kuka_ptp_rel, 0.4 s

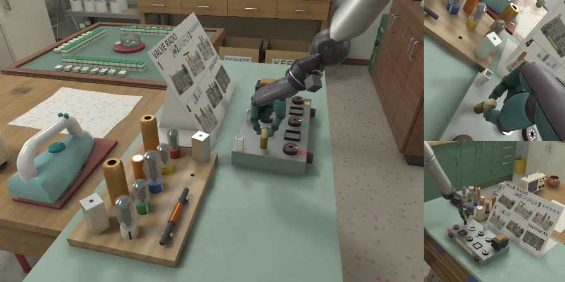R joints 49 50 25 111 -16 -9 -21, 518 -172 100, 0 0 -100, 100 -1 0, 3, tips 15 35 124, 16 61 126, 7 45 70, -10 41 62, -21 40 56. Torso joints 755. Base. Camera 476 513 525, 21 -80 -56, -97 -24 -1

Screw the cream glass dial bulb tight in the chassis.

GRIP(10.4)
SET_thumb({thumb_x -7.8, thumb_y -17.1, thumb_z 4.1})
SET_index({index_x 1.9, index_y 16.9, index_z 4.0})
